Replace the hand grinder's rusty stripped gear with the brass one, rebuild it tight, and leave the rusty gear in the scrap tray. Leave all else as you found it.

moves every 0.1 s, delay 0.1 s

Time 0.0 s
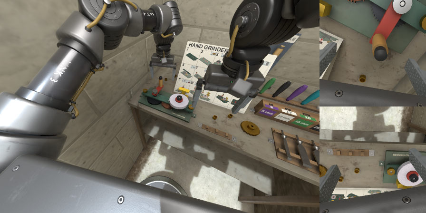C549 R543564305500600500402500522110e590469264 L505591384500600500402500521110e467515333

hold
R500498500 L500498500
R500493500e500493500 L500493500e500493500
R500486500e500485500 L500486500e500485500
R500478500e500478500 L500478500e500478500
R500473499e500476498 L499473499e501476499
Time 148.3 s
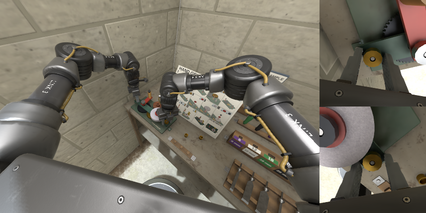C549 R512640339500600500592500539032e562545317 L460640388500600500539500408033e425546344

R502500501500442500500 L499500500500443500500e498506500
R502500501500442500500 L500500500500446500500
R501499502500443500500 L500499500500464500500
R501499502500446501500e497493499 L500499500500484500467
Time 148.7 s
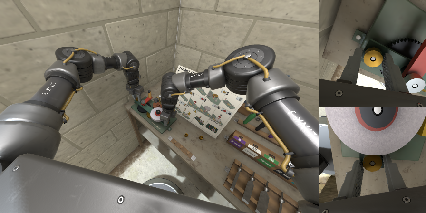C549 R512640339500600500537500593032e560539316 L460640388500600500591500459033e424549344

R500500501500464501500
R501500500500485500467 L501500499500503500500
R501500500 L500500500500517500500
R500500500500504500500 L500500500500532500500
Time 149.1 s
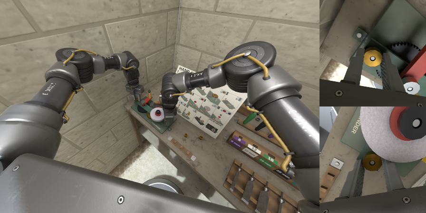C549 R512640340500600500496500600028e559537316 L460640388500600500593500463027e424550344

R499500499500521500500 L500500500500540500500e505489500
R499500498500541500500 L500501500500541500500
R499500498500553500500 L500501500500541500500
R499500498500554500500 L500501500500541500500
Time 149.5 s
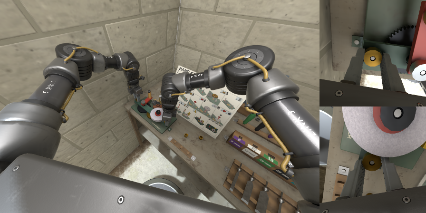C549 R512641340500600500531500595027e560539316 L460641388500600500561500421027e425547344

R498500498500545500500 L500501500500537500500
R499500499500535500500 L500500500500531500500
R499500499500530500500 L500500500500528500500
R499500499500529500500 L500500500500528500500
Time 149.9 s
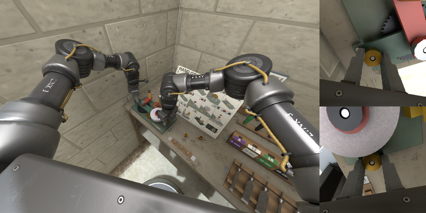C549 R512641339500600500578500563027e562544317 L460640388500600500518500402027e426544344

R498500499500529500500 L500500500500528500500e500500500
R498500499500529500500 L500500500500528500500
R498500500500529500500 L500500500500529500500
R499500499500527500500e500502500 L500500500500528500500
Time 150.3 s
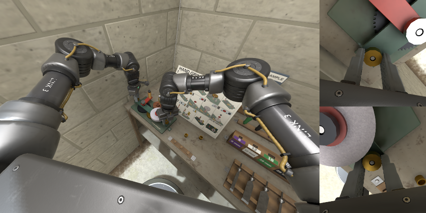C549 R512640339500600500596500528027e563547317 L460640388500600500481500402027e426543344

R499500499500517500500 L500500500500519500500
hold
hold
hold
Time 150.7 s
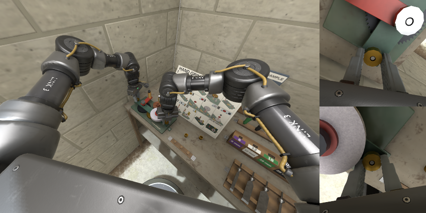C549 R512641339500600500600500510026e563548317 L460640388500600500461500408028e427542344

R500500500500502500512 L500500500500501500510
hold
hold
R500500500
R500497500 L500498500
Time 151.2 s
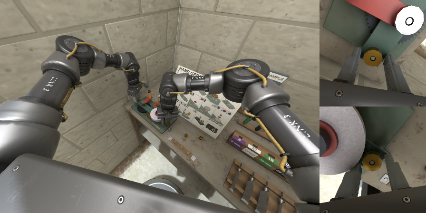C549 R512641339500600500600500508038e563548317 L460640388500600499461500408038e428542344

R500493500 L500493499
R501486499e501485499 L500485499
R503478499e502474498 L501477498
R511474497500500500508e512470497 L506471492
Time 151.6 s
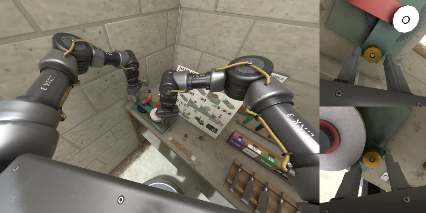C549 R512637339500600500600500508038e563545317 L460636388500600500461500408038e427540343

R524475494500502500500 L514468482
R539479491500503500500 L522467473
R550482490499504501500 L529467466
R556485489499504501500 L532468462
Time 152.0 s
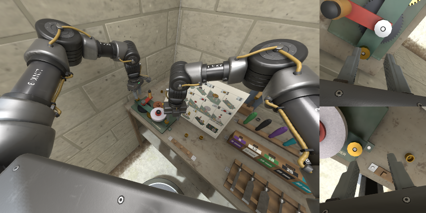C549 R522627336500600501600500505046e572535315 L466624381500600500461500408038e425531342

R557486488500505500500 L532469460
R556486487500504500500e550480482 L531469461500500500500
R556486487500504500500e547475478 L530469460
R556485488499504500500e547478475 L531469460
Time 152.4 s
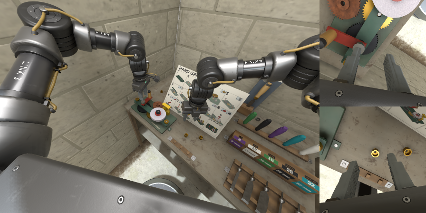C549 R544622332499600500600501499046e594530310 L478612365500600501461501408038e426522339

R556486488499505500500e547486473 L532470460
R554486488499504500500 L532470462e522469488
R552487489500504500500 L530471464e523468487
R543489490500503499500 L524476470e519475489
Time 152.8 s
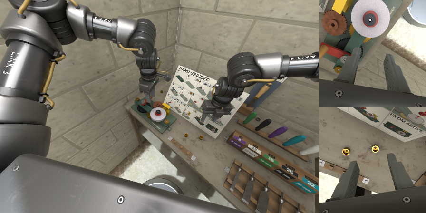C549 R566616327499600500600501494046e613523299 L491600350500600501461501408038e432512336

R530492493500503499500 L516483478500500500500
R516496497 L508491489
R506498500 L502497496
hold
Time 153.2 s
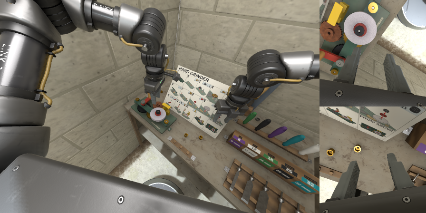C549 R577614325500600500600500490046e623521292 L496594342500600501461501408038e438505333

hold
hold
B500500501
B496500509
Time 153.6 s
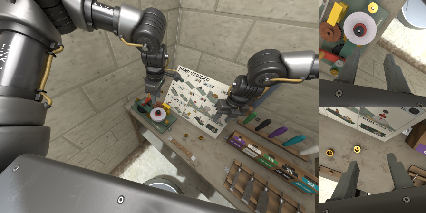C549 R577614325500600500600500490046e623521291 L497594342500600501461501408038e438505333

B490500524
R498499500 B483499541
L496498498 B477499556
R495498498 B473498565
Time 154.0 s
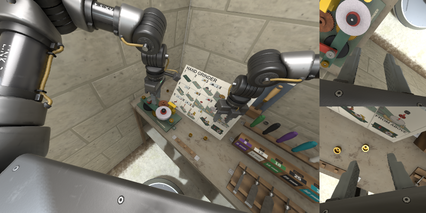C549 R577614324500600500600500490046e624521289 L496594342500600500461500408038e440505335

L497499498 B470498570
B470498570
B472498564
B477499555
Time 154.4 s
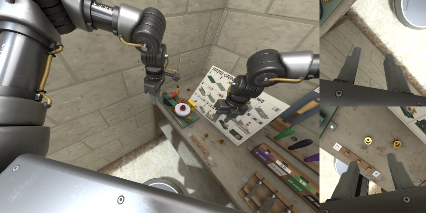C549 R577614325500600500600500490046e625521290 L496594342500600501461501408038e441505336

B483499542
B489500526
R503501501 L503501502 B498500512
B510500510
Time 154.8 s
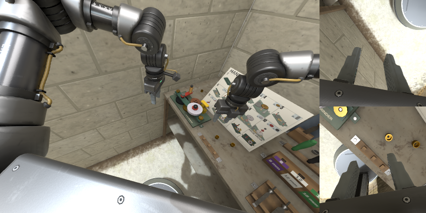C549 R577614325500600500600500490046e624521292 L496594342500600501461501408038e439505334

B526500522
B540501537
B551502547
R496502506 L496503506 B557502552
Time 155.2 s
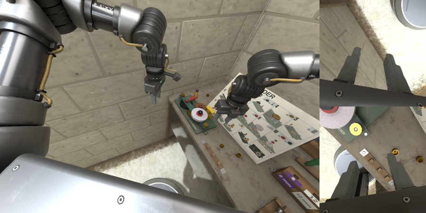C549 R577614325500600501600500490046e623521288 L496593343500600501461501408038e439505333

B558503552
B552502546
B542501537
B528501524
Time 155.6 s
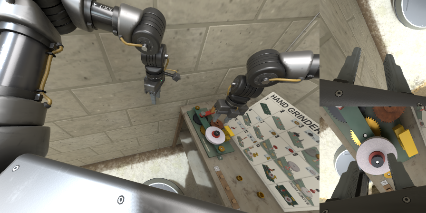C549 R577614324500600499600500490046e623521287 L496594342500600500461500408038e439505330

R501498496 B512500513
L501498496
R501497495 L501497495
hold
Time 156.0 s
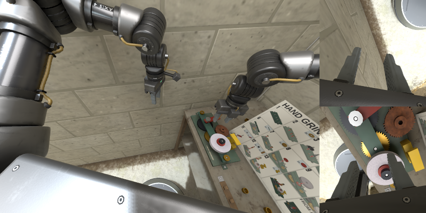C549 R577614324500600500600500490046e623521291 L497594342500600500461500408038e438505333

hold
hold
hold
hold
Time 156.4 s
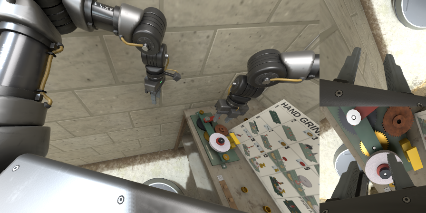C549 R577614324500600500600500490046e623521291 L497594342500600500461500408038e438505332

hold
hold
hold
R505505503
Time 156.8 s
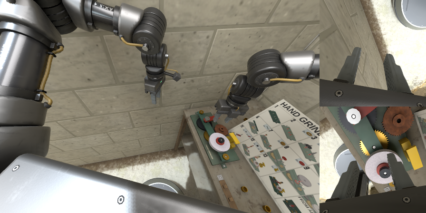C549 R577614325500600500600500490046e623521292 L497594342500600501461501408038e438505333

R511510505
R521519510
R530527514500499500500
R536533517
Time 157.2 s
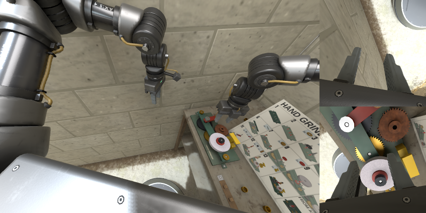C549 R583619327500600500600500490046e625524291 L497594342500600501461501408038e439505333

R535532516
R527525513
R517516508
R507507503
